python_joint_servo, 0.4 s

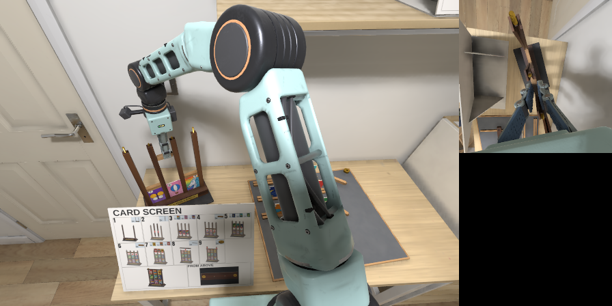R joints -15 41 26 81 -19 57 112, 532 316 299, 5 6 -100, 93 37 7, 12. Torso joints 443. Base. Camera 0 131 830, 69 -4 -72, -5 -100 0
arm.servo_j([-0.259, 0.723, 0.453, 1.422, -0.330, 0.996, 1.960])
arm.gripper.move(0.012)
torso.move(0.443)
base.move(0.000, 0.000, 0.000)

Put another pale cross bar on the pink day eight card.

arm.servo_j([-0.261, 0.797, 0.444, 1.466, -0.381, 0.884, 1.994])
arm.gripper.move(0.000)
